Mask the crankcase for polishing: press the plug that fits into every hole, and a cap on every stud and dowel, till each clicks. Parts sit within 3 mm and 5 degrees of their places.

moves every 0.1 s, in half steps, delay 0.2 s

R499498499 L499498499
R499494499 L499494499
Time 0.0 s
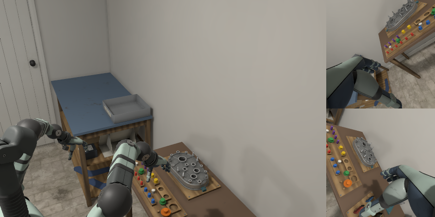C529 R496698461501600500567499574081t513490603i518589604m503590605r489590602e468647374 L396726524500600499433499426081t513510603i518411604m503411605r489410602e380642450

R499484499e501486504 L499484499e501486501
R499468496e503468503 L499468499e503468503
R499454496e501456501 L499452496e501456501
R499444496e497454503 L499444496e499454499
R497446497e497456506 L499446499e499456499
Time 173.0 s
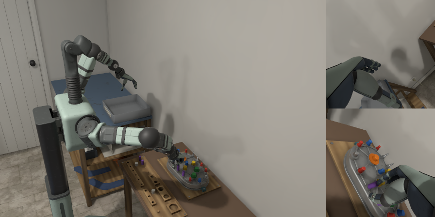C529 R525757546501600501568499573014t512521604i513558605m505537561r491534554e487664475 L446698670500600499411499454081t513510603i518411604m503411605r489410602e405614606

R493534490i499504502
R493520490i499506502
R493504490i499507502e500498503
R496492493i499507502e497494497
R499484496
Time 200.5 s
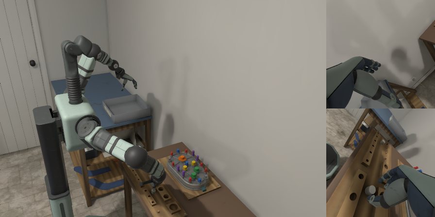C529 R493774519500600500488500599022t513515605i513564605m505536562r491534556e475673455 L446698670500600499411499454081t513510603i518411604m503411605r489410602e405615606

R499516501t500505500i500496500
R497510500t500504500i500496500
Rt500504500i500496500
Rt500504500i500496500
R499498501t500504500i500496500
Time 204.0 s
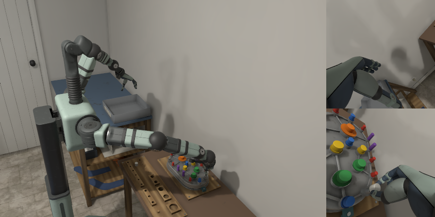C529 R566758535500600500539500592006t513527604i514554605m506537553r491536547e495681494 L446698670500600499411499454081t513510603i518411604m503411605r489410602e405614606

R496496501
R493494501
hold
hold
R497498500
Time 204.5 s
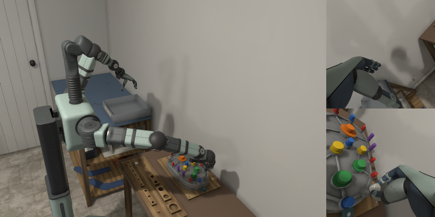C529 R566758535500600500539500592006t513527604i514554605m506537553r491536547e495681494 L446698670500600499411499454081t513510603i518411604m503411605r489410602e405614606

hold
R496500498503500500500
R496502496504500502500
R496508493503500503500
R497514497503500503500
R496514501
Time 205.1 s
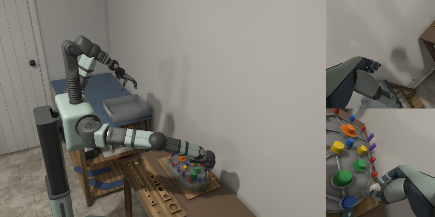C529 R566758535499600501539499592006t513527604i514554605m506537553r491536547e495682494 L446698671500600499411499454081t513510603i518411604m503411605r489410602e405614606

hold
hold
Rt503511497m500501499r500501500
hold
R497500500
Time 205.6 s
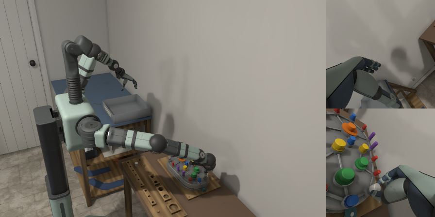C529 R566761534498600503539498592006t513527604i514554605m506537553r491536547e495685494 L446698671500600499411499454081t513510603i518411604m503411605r489410602e405614606

R497508500
R496510501
Rt500510497i501489496
hold
hold
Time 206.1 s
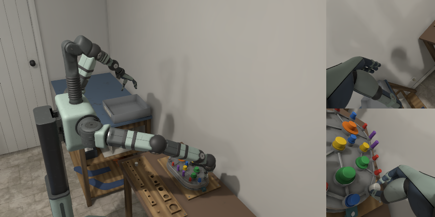C529 R566763534498600503539498592006t514527605i514554606m506538552r491536547e495686495 L446698671500600499411499454081t513510603i518411604m503411605r489410602e405614606

Rt500505499i500494499
R496498498t501500500i500500501
Ri501501500
Rt501499500
Ri501500500
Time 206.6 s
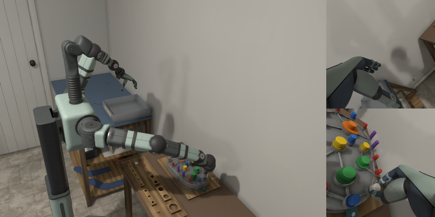C529 R566763534498600503539498592008t514526605i513555606m506538552r491536547e495687495 L446698670500600499411499454081t513510603i518411604m503411605r489410602e405614606

R496494501t500499500i500501500
R496478501499500499500t500495500i500505500m500500501
R494464497497500497500t499492500i499507500m500499504r500499504
R486472483496500496500i499505500m500498506r500498505
R479492470t499495500i499502500m500498506r500498506
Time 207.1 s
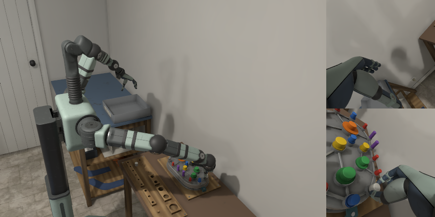C529 R566762534498600502539499592011t514524605i514557606m506538552r491536547e495685495 L446698670500600499411499454081t513510603i518411604m503411605r489410602e405614606

R485512476i500499500m500500506r500499505
R493526487r500499503
R496536496
R495546491m500500501r500500501
R495548489i499501500
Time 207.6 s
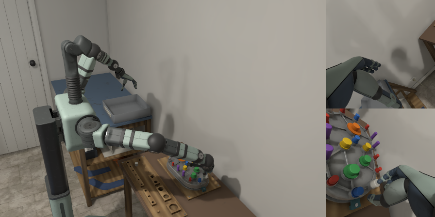C529 R564760530501600501539498592019t513517605i513561605m506537561r491534554e494681489 L446698670500600499411499454081t513510603i518411604m503411605r489410602e405614606

R495544489i499503501m500500501
R495524491
R496504493i499504502
R496492496i499504502
R496484496
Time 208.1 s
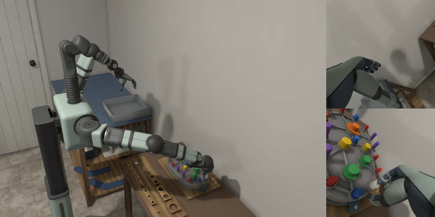C529 R564760531502600503538496592019t513517605i513560604m506537562r491534555e494683490 L445698671500600499411500454081t513510603i518411604m503411605r489410602e406615607

R496482498
Ri500499500
R493494501i501498499
hold
R494498503
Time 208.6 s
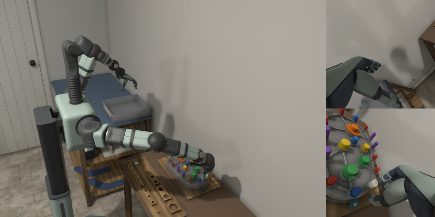C529 R564758530500600501539499592021t513517605i512564606m506537562r491534555e494679489 L446698670500600499411499454081t513510603i518411604m503411605r489410602e405614606

R481490509t499498500i500502500
R463478516e492468474
R437470527i500502500e485454461
R414472535e481452457
R401482542e482460464
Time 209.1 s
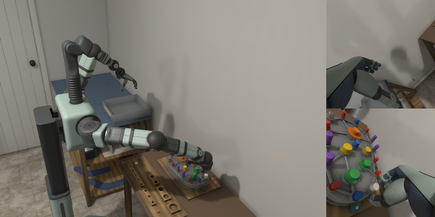C529 R561756532500600500539500592022t513516605i513563605m506537562r491534555e493675486 L446698671500600499411499454081t513510603i518411604m503411605r489410602e405614606

R397494546e485476470
R399504547e489486480
R400506546e493492487
R400508546e496494493
R399510544e501498504
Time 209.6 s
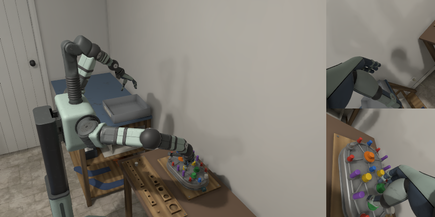C529 R537753542500600500539500592023t513515605i513564605m506537562r491534555e488666476 L446698670500600499411499454081t513510603i518411604m503411605r489410602e405615606

R397514546e505500514
R400514546e509502521
R401518545e513506531
R401518545e517508544
R400522543e519512551
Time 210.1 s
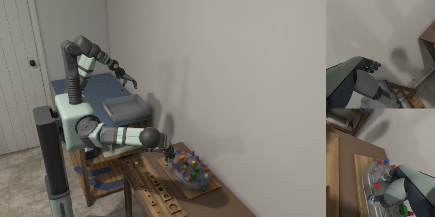C529 R511757554500600500539500592023t513515605i513564605m506537562r491534555e488665477 L446698670500600499411499454081t513510603i518411604m503411605r489410602e405615606

R400524543e520518561
R401526542e520522575
R404528542e518526585
R409536540e515540591
R414544538e509550591
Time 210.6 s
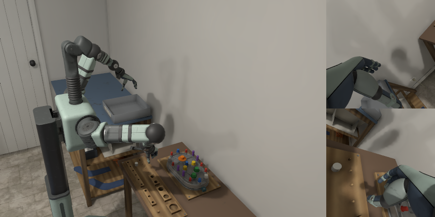C529 R485763566500600500539500592023t513515605i513564605m506537562r491534555e493668491 L446698671500600499411499454081t513510603i518411604m503411605r489410602e405615606

R431540530e503546575
R453532520e502538554
R476516509e498520527
Re501508507
hold
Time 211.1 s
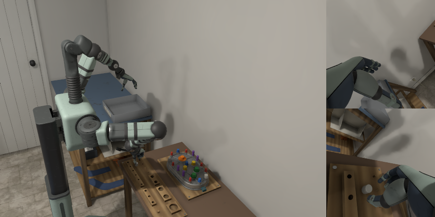C529 R466773575500600500539500592023t513515605i513564605m506537562r491534555e495679512 L446698671500600499411499454081t513510603i518411604m503411605r489410602e406614606

hold
hold
R499498499499500499500
R499504499t500505500i500497500
R499512499t500506500i500495500
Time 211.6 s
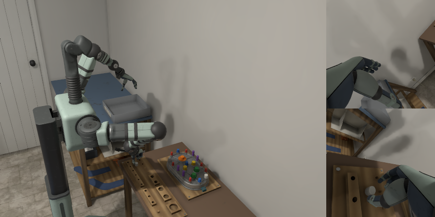C529 R465774575500600501539500592023t513515605i513564605m506537562r491534555e495680513 L446698671500600499411499454081t513510603i518411604m503411605r489410602e405614606

R497518497t500506500
R497518497t500506500i500495500
R499514499t500505500i500495500
R499508499t500505500
Rt500506500i500495500
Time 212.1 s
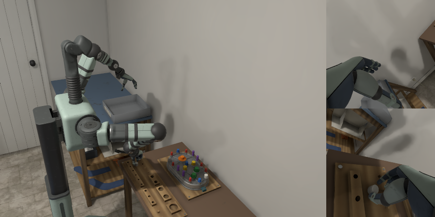C529 R465777575500600500539500592014t513521605i513559605m506537562r491534555e495682513 L446698671500600499411499454081t513510603i518411604m503411605r489410602e405614606

Rt500506500i500495500
Rt500503499i500498499
R499500499t501506498i501494498m500500499r500500499
Rt501510496i502490497m500500497r500500497
Rt501512496i502489497
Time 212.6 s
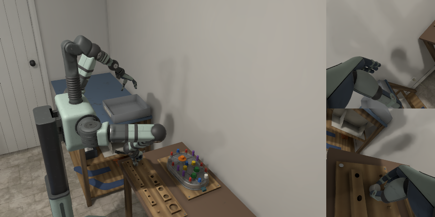C529 R465778575500600500539500592007t513526605i512555606m506537562r491534555e495683513 L446698671500600499411499454081t513510603i518411604m503411605r489410602e405614606

R499488499i502488497m500500497
R499468499m500500497r500500498
R507454499500502500500r500500498e503466489
R521456499500506500500m500500497r500500498e502464484
R544456497500510500500e499454476
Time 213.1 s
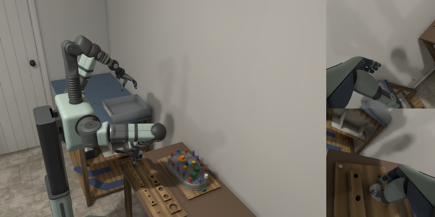C529 R465775575500600500539500592006t513527604i513554605m506537559r491534552e495681513 L446698671500600499411499454081t513510603i518411604m503411605r489410602e405614606

R568450496500514500500m500500497r500500498
R585448496500518500500
R595452495500520500500
R599462494500520500500m500501498r500501498
R602468494499520499500
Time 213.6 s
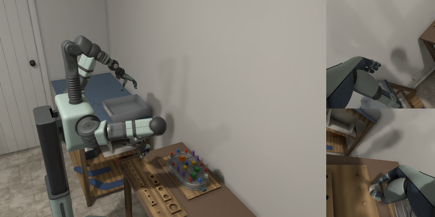C529 R479763575500600500548500588006t513527604i513554605m506537555r491534549e494668506 L446698671500600499411499454081t513510603i518411604m503411605r489410602e405615606

R603476495499518499500e498494477
R603488495500518500500e500504483
R589498495500518500500r500501499
R568504496501514499500
R541508497501508499500
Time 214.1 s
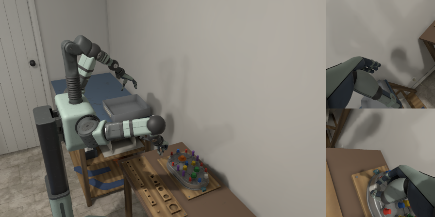C529 R506756573500600500563500578006t513527604i513554605m506538553r491535547e493663498 L446698671500600499411499454081t513510603i518411604m503411605r489410602e405614606

R517512498
R501510499
R496506498499500499500
hold
hold
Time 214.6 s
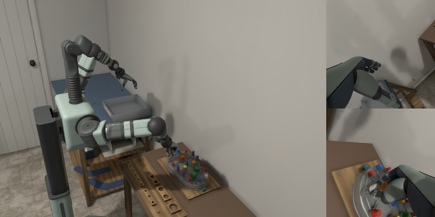C529 R516758572500600500568500573006t513527604i513554605m506538553r491536547e494665499 L446698671500600499411499454081t513510603i518411604m503411605r489410602e405614606

hold
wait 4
R496502496
R494504494501500499500
R494504494
R496504498
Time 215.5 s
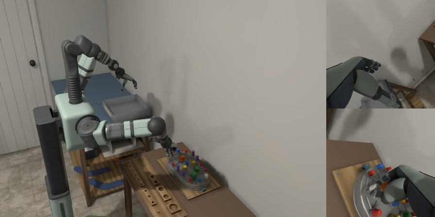C529 R516758572500600500568500573006t513527604i513554605m506538553r491536547e494665499 L446698671500600499411499454081t513510603i518411604m503411605r489410602e405614606

R499508501
R499512501
hold
Rt502511497
hold
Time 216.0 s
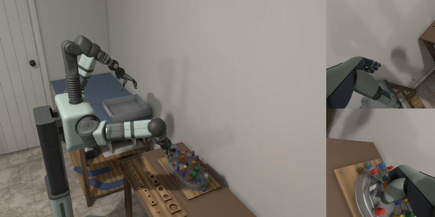C529 R516761572501600500568499573006t513527604i513554605m506538553r491536547e494667499 L446698671500600499411499454081t513510603i518411604m503411605r489410602e405614606

hold
R499506499
R499512499
hold
R497502500
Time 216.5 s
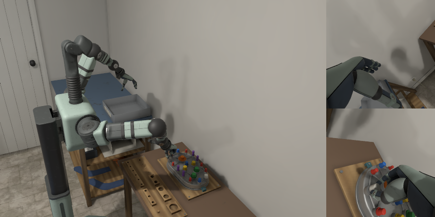C529 R516762572501600500568499573006t514527604i513554605m506538553r491536547e494668499 L446698671500600499411499454081t513510603i518411604m503411605r489410602e405614606

hold
hold
Rt501508498i501491497
R497500500t500503499i500497499
Rt500499500i500501500
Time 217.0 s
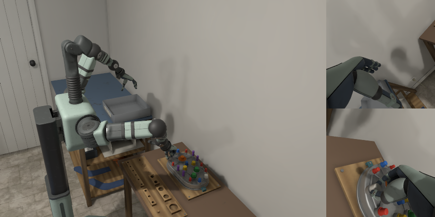C529 R516763572501600500568499573006t514527605i513554605m506538553r491536547e494668500 L446698671500600499411499454081t513510603i518411604m503411605r489410602e405614606

hold
Rt500499500i500501500
R499496499t500499500
R499480499t500497500i500503500
R496466496t500492500i500507500m500499503r500499502
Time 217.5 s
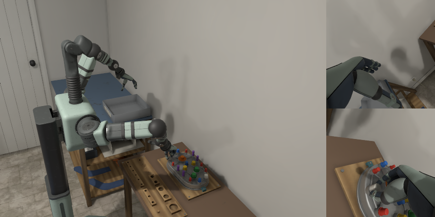C529 R516763572501600500568499573009t513526605i513556606m506538553r491536547e494668500 L446698671500600499411499454081t513510603i518411604m503411605r489410602e405614606

R486474486i500506500m500499506r500499504
R476494475499500501500i500503500m500498506r500500505
R479514478m500499506r500499505
R492524489r500499504e503520494
R497530494m500501503r500499504e504528496
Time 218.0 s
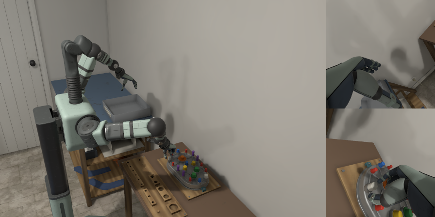C529 R513759569501600500568500573019t513518605i513562605m506537558r491535550e493665497 L446698671500600499411499454081t513510603i518411604m503411605r489410602e405614606

R495538491t499499500i499500500e506528506
R495538489
R495534489i500502501
R496520490
R497504491i500503502
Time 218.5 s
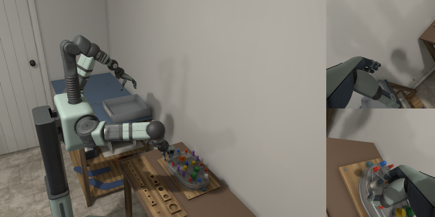C529 R513761569503600503568496573019t513517605i512560604m506537562r491534555e494668495 L445698671500600499411500454081t513510603i518411604m503411605r489410602e406614607

R497492494
R497486497
R497486497
R496490498i500499500
hold
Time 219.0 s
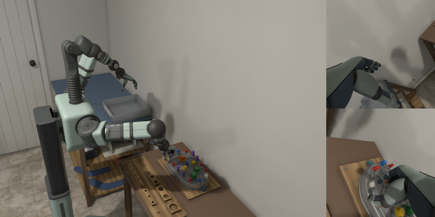C529 R513760568500600500568500573020t512517605i512563606m506537562r491534555e493666495 L446698671499600499411499454081t513510603i518411604m503411605r489410602e406615606

hold
hold
hold
hold
R499500499
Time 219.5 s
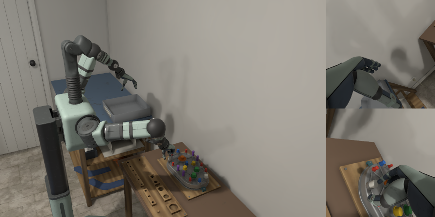C529 R512758568500600500568500573020t512517605i512562606m506537562r491534555e493665495 L446698671500600499411499454081t513510603i518411604m503411605r489410602e405614606

hold
hold
hold
R500478492500504500500t500498500i500502500
R500456477500506500500t500495500i500505500
R504434455500510500500t500491500i500508500
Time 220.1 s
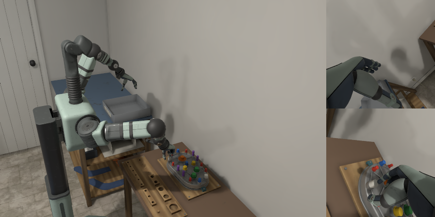C529 R513759568500600500568500574020t512517605i512562606m506537562r491534555e493665495 L446698671500600499411499454081t513510603i518411604m503411605r489410602e405614606

R507426432500514500500t500489500i500510500
R512432414500514500500t500488500i500511500e465480409
R513446401500514500500t500491500i500509500
R515458391500514500500
R515464389500514500500i500502499
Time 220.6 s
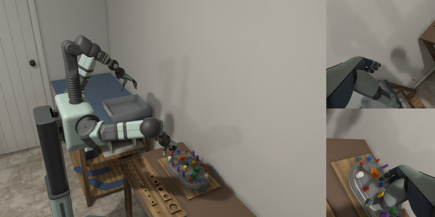C529 R515743555500600500575500567037t512506605i512573606m506537562r491534555e487657480 L446698671500600499411499454081t513510603i518411604m503411605r489410602e405614606

R515470389500514500500
R512474394500514500500
R510478413497512500500
R507484438497508500500
R502492468
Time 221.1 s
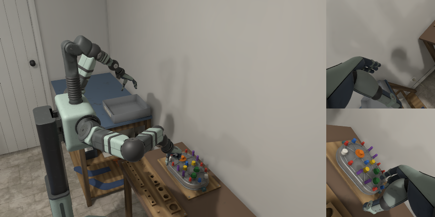C529 R519734526500600501582499557045t512500605i512578605m506537562r491534555e471665452 L446698670500600499411499454081t513510603i518411604m503411605r489410602e405615606

R499498490500502500500
R499498501
hold
hold
hold
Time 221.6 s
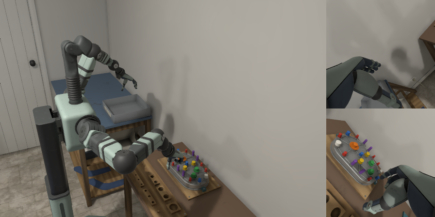C529 R520733517500600500585500553045t512500605i512578605m506537562r491534555e466672446 L446698671500600499411499454081t513510603i518411604m503411605r489410602e405615606

R496498498
R494496500
hold
hold
hold
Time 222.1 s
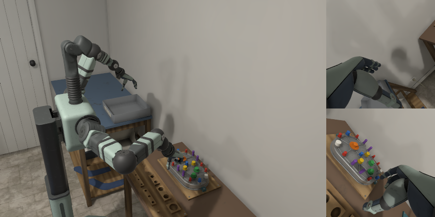C529 R520733517500600500585500553045t512500605i512578605m506537562r491534555e466672446 L446698670500600499411499454081t513510603i518411604m503411605r489410602e405615606

hold
hold
hold
hold
hold
